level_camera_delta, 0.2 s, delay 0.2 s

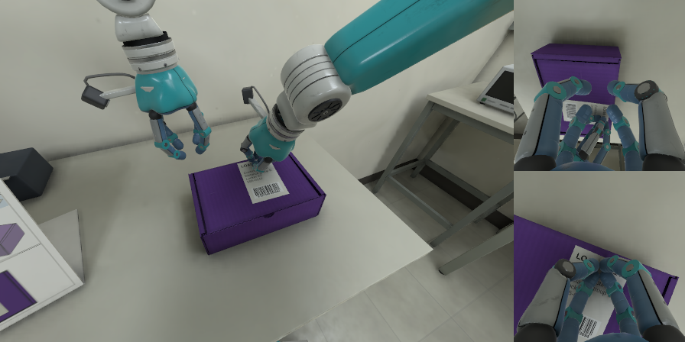R -1 280 326, -33 87 37, 94 35 2, 6, tips 0 -10 123, 10 0 123, 0 10 124, -9 0 123. L -120 208 279, 10 99 -3, -92 10 38, 30, tips 0 21 123, 21 0 123, 0 -22 123, -22 0 123. Base. Head -3 44. Camera 375, 0 70 72, 100 0 0

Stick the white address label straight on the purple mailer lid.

R475508507500500500499t500500500i500500500m500500500r499500501 L500500500500500500501t500499500i499500500m500500500r500500500 B500500500
